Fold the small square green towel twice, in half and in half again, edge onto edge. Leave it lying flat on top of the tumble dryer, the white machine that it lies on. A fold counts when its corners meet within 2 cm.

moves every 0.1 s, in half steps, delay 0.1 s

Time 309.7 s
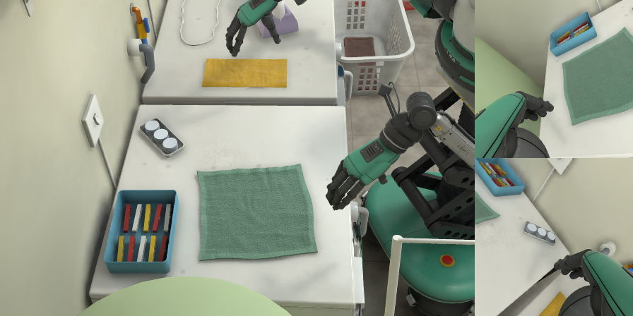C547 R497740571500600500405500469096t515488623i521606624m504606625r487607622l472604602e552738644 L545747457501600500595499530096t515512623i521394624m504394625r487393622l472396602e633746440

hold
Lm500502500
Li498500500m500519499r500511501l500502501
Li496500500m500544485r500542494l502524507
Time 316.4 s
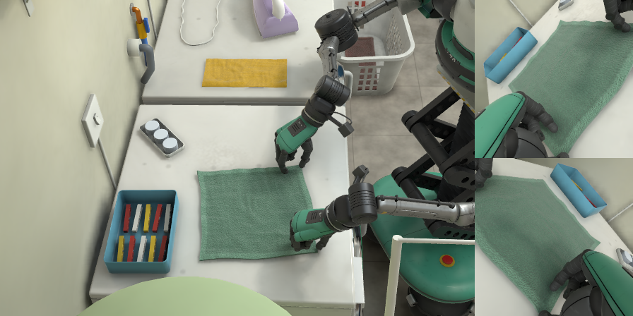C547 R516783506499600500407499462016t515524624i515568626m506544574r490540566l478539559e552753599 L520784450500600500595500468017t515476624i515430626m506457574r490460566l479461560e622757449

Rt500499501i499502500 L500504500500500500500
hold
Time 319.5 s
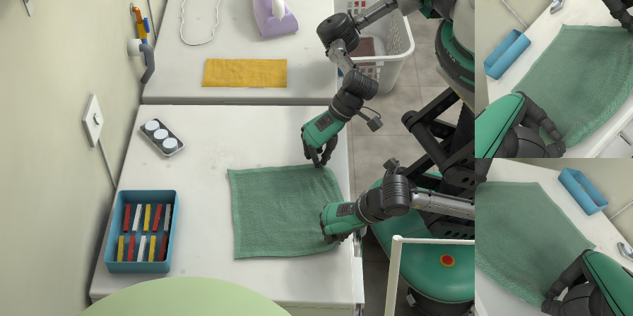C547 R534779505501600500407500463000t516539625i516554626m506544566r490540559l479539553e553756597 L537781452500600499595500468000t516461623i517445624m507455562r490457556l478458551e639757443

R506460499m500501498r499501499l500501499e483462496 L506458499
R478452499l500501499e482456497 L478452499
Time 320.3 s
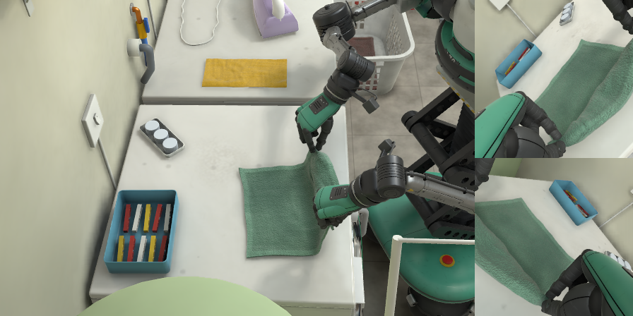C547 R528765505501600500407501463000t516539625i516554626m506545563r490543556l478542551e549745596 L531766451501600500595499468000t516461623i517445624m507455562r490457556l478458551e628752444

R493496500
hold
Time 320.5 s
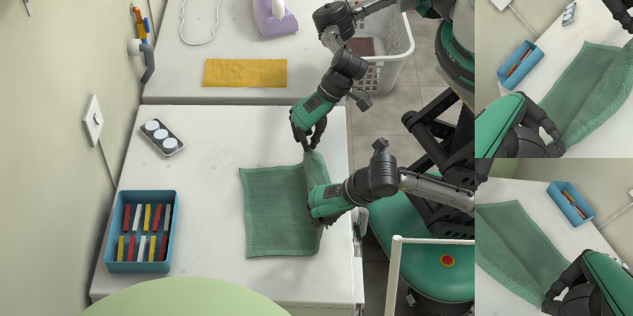C547 R525764505501600500407501463000t516539625i516554626m506545563r490543556l478542551e549744595 L528765451501600500595499468000t516461623i517445624m507455562r490457556l478458551e625752445

hold
L500500500
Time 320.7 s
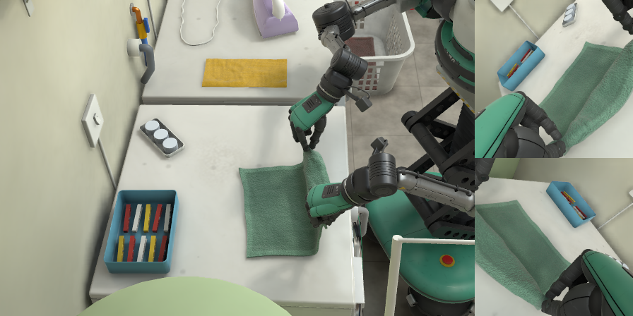C547 R525764505501600500407501463000t516539625i516554626m506545563r490543556l478542551e549744595 L528765451501600500595499468000t516461623i517445624m507455562r490457556l478458551e625752445

hold
R488498499 L488498499
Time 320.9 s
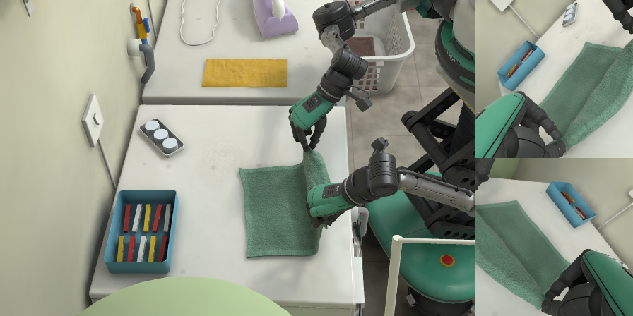C547 R525764505501600500407501463000t516539625i516554626m506545563r490543556l478542551e549744595 L528765451501600500595499468000t516461623i517445624m507455562r490457556l478458551e625752445

R468492497499500502500 L469492495502498501500
R442492495 L442494495
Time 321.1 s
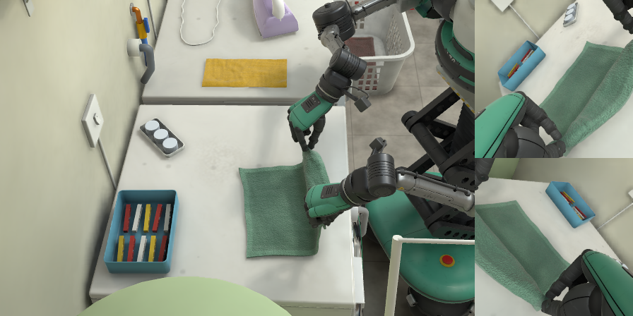C547 R523763504501600500407500463000t516539625i516554626m506545563r490543556l478542551e549743595 L525764451500600500595500468000t516461623i517445624m507455562r490457556l478458551e622751446

R419500496 L417500495
R408516498 L406516494
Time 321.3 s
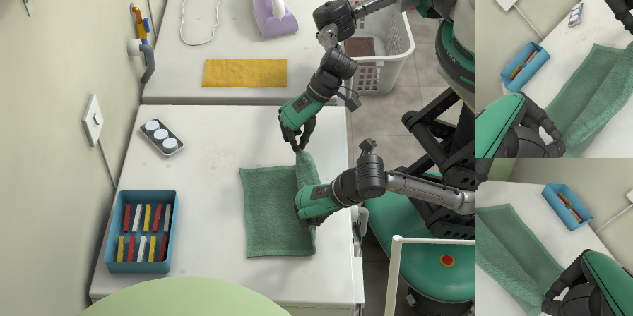C547 R517763504500600500407500463000t516539625i516554626m506545563r490543556l478542551e549743595 L520764450500600501595500468000t516461623i517445624m507455562r490457556l478458551e619750447

R408536498500498503500e501492491 L406534494
R422550499 L420550495
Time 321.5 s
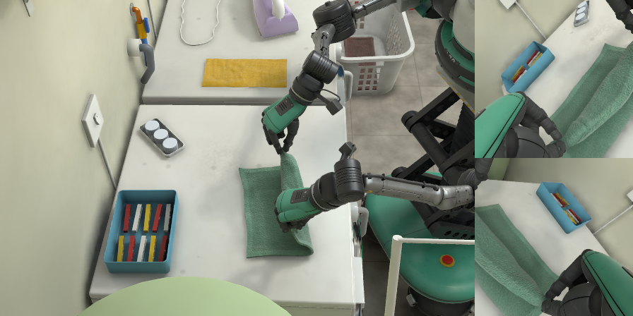C547 R507765504501600500407501463000t516539625i516554626m506545563r490543556l478542551e549741593 L510766450501600501595500468000t516461623i517445624m507455562r490457556l478458551e610748452

R440552499499500502500 L439552496
R460548498 L458548497
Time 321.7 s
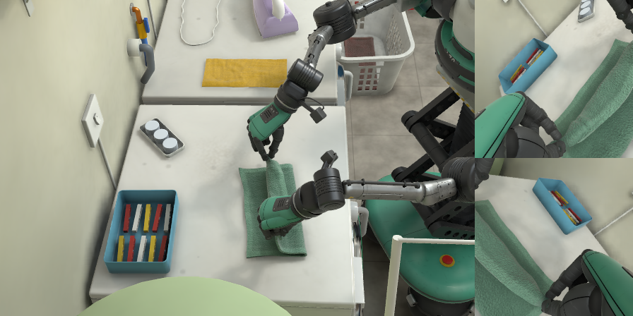C547 R499770503500600500407500462000t516539625i516554626m506545563r490543556l478542551e549741592 L502772449501600501595499468000t516461623i517445624m507455562r490457556l478458551e603745457

R474538499 L471538499
R486524500 L484526498
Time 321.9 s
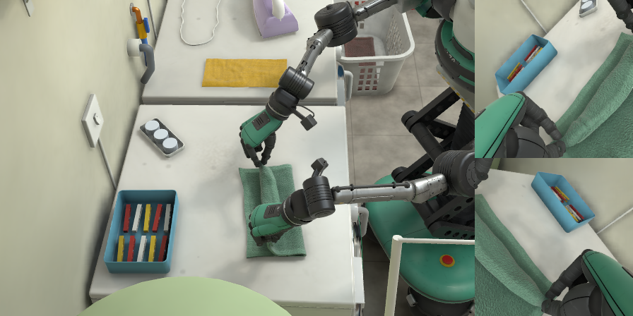C547 R495776503500600500407500463000t516539625i516554626m506545563r490543556l478542551e550743591 L497777449501600501595500468000t516461623i517445624m507455562r490457556l478458551e598743462

R494512501
R500502500
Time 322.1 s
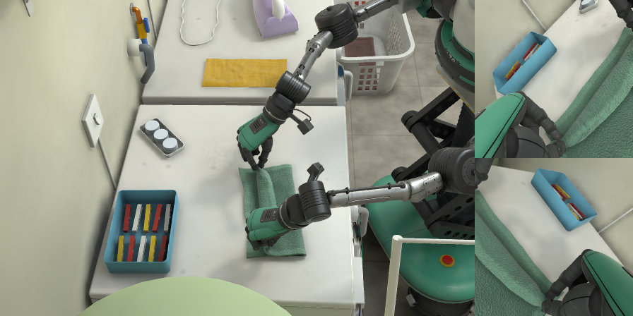C547 R494777503500600500407500463000t516539625i516554626m506545563r490543556l478542551e550743591 L497779449500600501595500468000t516461623i517445624m507455562r490457556l478458551e597743462

L500500500
L500500500
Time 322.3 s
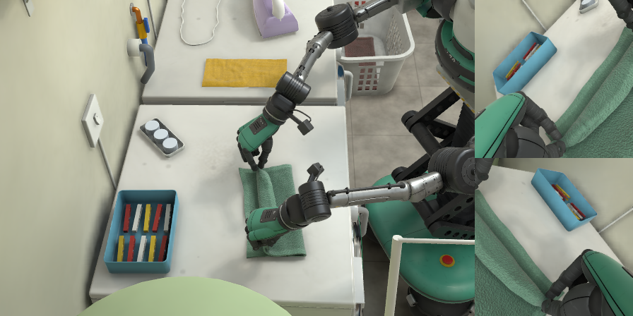C547 R494777503500600500407500463000t516539625i516554626m506545563r490543556l478542551e550743591 L497779449500600500595500468000t516461623i517445624m507455562r490457556l478458551e597743463

hold
hold
R522470501 L523470502499500502500
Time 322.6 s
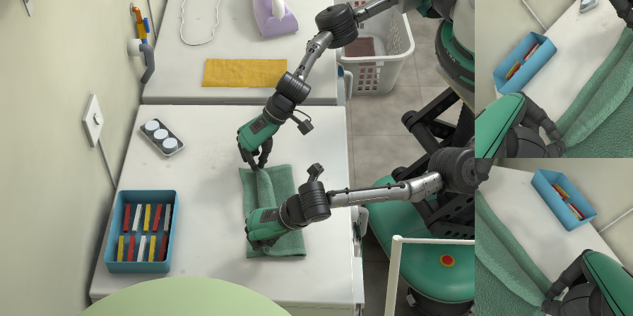C547 R494777503500600500407500463000t516539625i516554626m506545563r490543556l478542551e550743591 L496779449500600500595500469000t516461623i517445624m507455562r490457556l478458551e597743463

R543442501 L545440503
R552434500502500501500 L553432501
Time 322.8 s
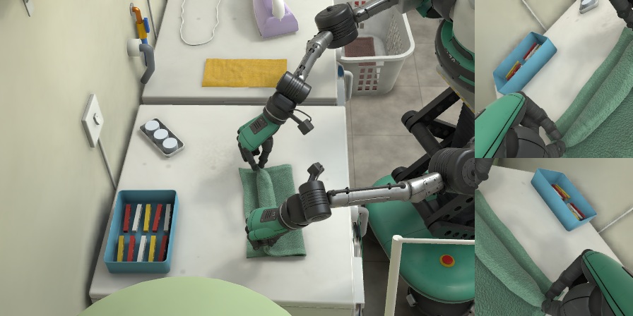C547 R495776503500600500407500463000t516539625i516554626m506545563r490543556l478542551e550743591 L498777449500600500595500468000t516461623i517445624m507455562r490457556l478458551e599744461

R543448501 L545446503
R513478499 L516478502
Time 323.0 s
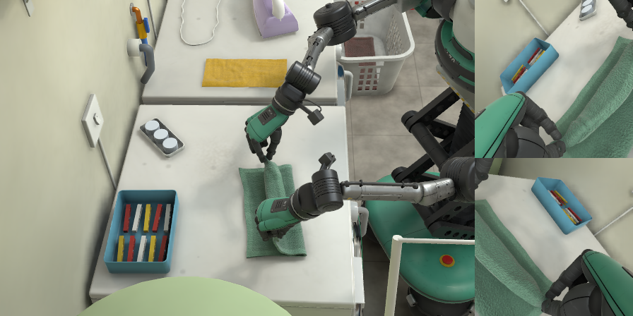C547 R502767503499600500407499463000t516539625i516554626m506545563r490543556l478542551e549741592 L504769449499600499595501469000t516461623i517445624m507455562r490457556l478458551e605746456

R483506500 L486506500
R464526499 L464526499
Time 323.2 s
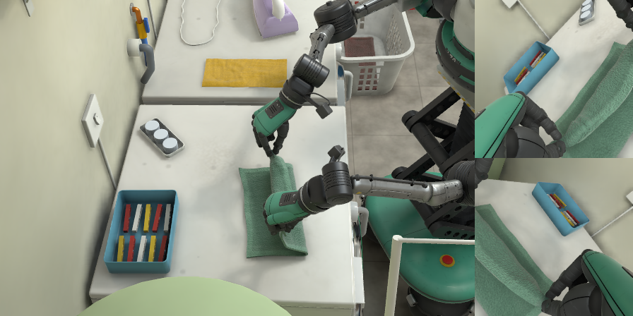C547 R503766503499600500407499463000t516539625i516554626m506545563r490543556l478542551e549741592 L505767449499600500595501469000t516461623i517445624m507455562r490457556l478458551e604745456

R460534498 L460532498
R464536499 L464536499
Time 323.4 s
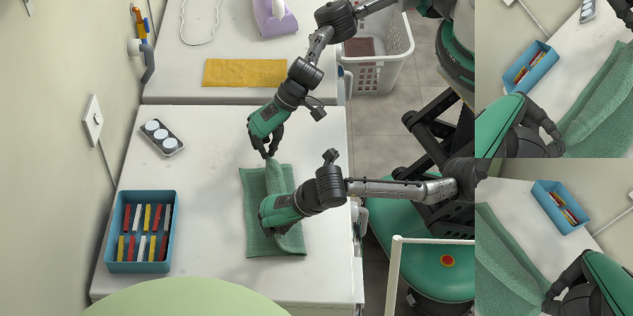C547 R500768503500600500407500463000t516539625i516554626m506545563r490543556l478542551e550741591 L502769449499600500595501469000t516461623i517445624m507455562r490457556l478458551e602745458

R470536501 L470536498
R476532500e501500496 L474532499
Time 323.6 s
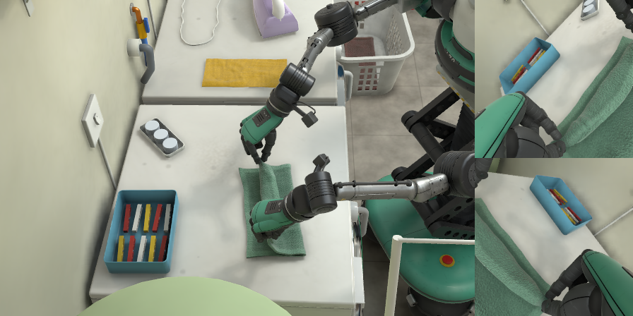C547 R496772503500600501407500463000t516539625i516554626m506545563r490543556l478542551e550741590 L498773449500600500595500468000t516461623i517445624m507455562r490457556l478458551e599743461

R481526499 L481526499
R488512499 L490514500
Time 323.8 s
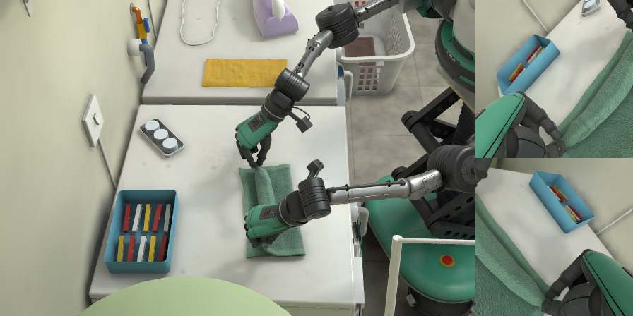C547 R493775503500600501407500463000t516539625i516554626m506545563r490543556l478542551e550742589 L496777449500600500595500468000t516461623i517445624m507455562r490457556l478458551e596742463

hold
R502498501 L501498498
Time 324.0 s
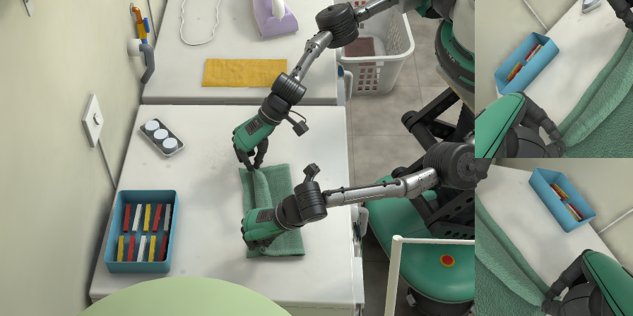C547 R491777503500600500407500463000t516539625i516554626m506545563r490543556l478542551e551742589 L494779449499600500595501468000t516461623i517445624m507455562r490457556l478458551e595741465

hold
hold
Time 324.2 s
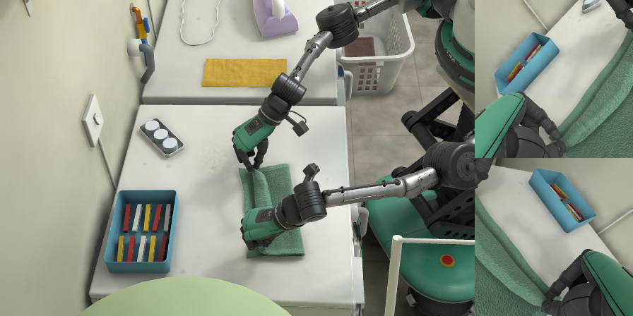C547 R492777503500600500407500463000t516539625i516554626m506545563r490543556l478542551e550742589 L494779449499600500595501468000t516461623i517445624m507455562r490457556l478458551e595741465

hold
hold
Rt504537481i507465480l500500501 Lt503471485i506528484m500500501r500500501
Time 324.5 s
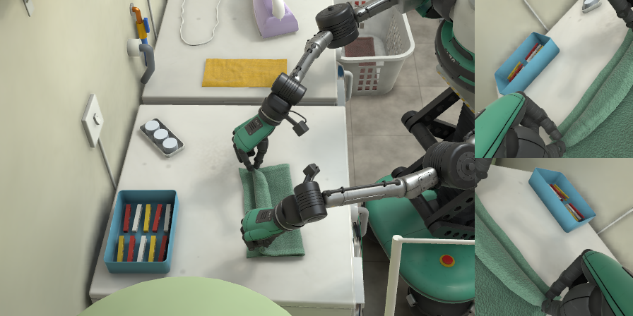C547 R492777503500600500407500463000t516539625i516554626m506545563r490543556l478542551e550742589 L494779448499600500595501469000t516461623i517445624m507455562r490457556l478458551e595741465

R500500503498500499500t502519491i504482491m500499504r500500503 L500500500500500497500t501486494i502514494m500500503r500501502l500500501
R496500502t500496498i499508500m500498508r500498507l501498505 L497498498t499506500i499494500m500503507r500502505l501502506
R493498503t500486499i499516499m500499507r500498506l501498508 L493496500t499515501i499486501m500502510r500502508l501502507
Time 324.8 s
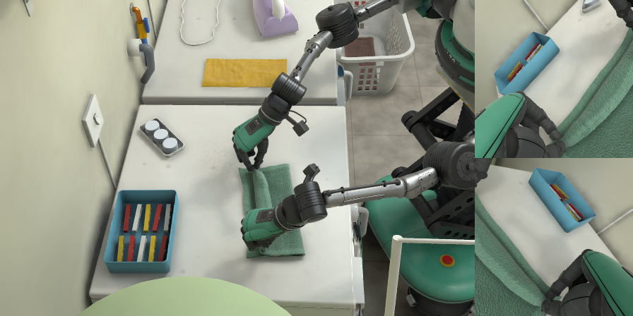C547 R492777503500600500407500463000t516538625i516554626m506544564r490543557l478542551e550742589 L494779448500600500595500469000t516461623i516445624m507455563r490458557l478458551e594741465

R490492500t500484499i499517499 L488492499500500503500t499516501i499484501
R487486501t499487500m500500502r500500502l500499504 L488488499499498504500t499512501r500500504l500501504
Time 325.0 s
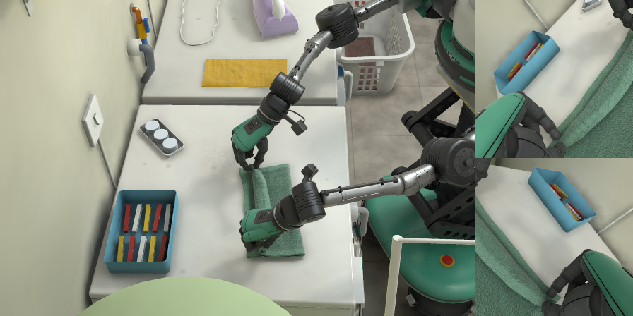C547 R491777503500600500407500463001t516535624i516559626m506543570r490541562l479540556e550742589 L493778448501600500595499469002t516465623i516441624m507457569r490459561l479460556e593739466

R484478501t500496500i500504500m500500502r500500502 L485476497497498508500t500504500i500497500m500499502r500500502l500500502
R482470502i500499500m500500502r500500502 L482468497494496508500r500500502l500500501
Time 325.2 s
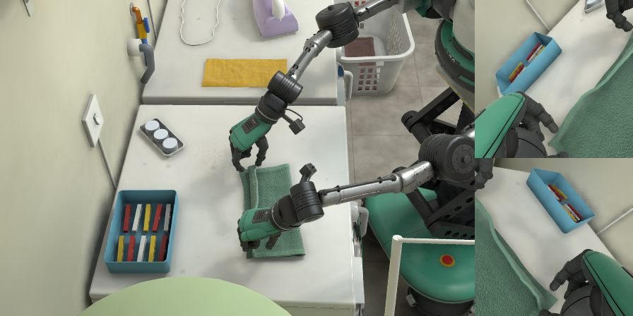C547 R489776503500600500407500463018t515524624i515570625m506543571r490541563l478539559e550741589 L492777448499600500595501469017t515476624i515430625m507457573r490460564l479461559e592738467

R480458500m500500502r500500502 L481458499494496508500t500499500
R483448503t500496500i500503500m500500502 L484452506497498508500t500501500i500499500
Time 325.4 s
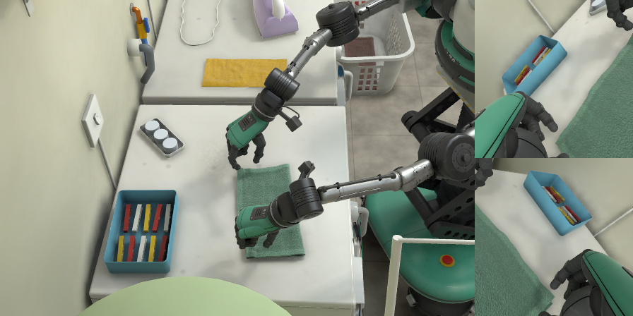C547 R488773503500600500407500463018t515523624i515571625m506543572r490541564l478539560e550739587 L490774447496600498595503470018t515476624i515430625m507456574r490460565l479461560e592736467

R495444514t500491500i500509500r500499501 L495456531498514503500
R506446526500502500500t500485500i500514500r500499501 L506468556501530496500
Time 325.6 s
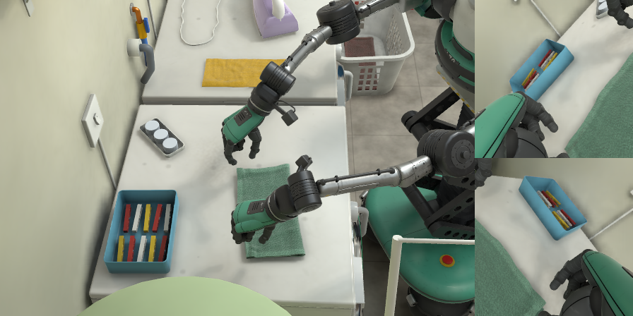C547 R486768503500600500407500463019t515523624i515571625m506543573r490541565l478539560e551736586 L488770448494600497596505471018t515476624i516430625m507456574r490460566l479461560e591734468

R510458531 L509482560502532494500
R511470530500502500500 L508490550502524494500
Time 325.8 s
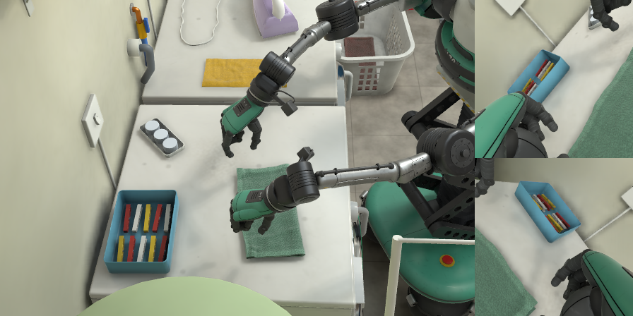C547 R486762506500600500407500463030t515516624i515579625m506543574r490540566l478539560e549734588 L489766453494600497592504462020t515477624i516429625m507456574r490460566l479461560e590733469

R511480525 L508498540501520496500
R511478525500502500500 L510498541501522496500
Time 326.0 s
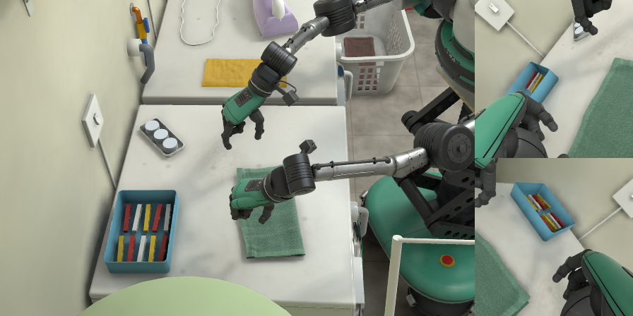C547 R487759510500600500407500464040t515509624i515584625m506543574r490540566l478539560e548734593 L490765460496600498588502452020t515477624i516429625m507456574r490460566l479461560e589733470

R516474536 L511498557502530494500
R521472550500502500500 L514500574502536494500
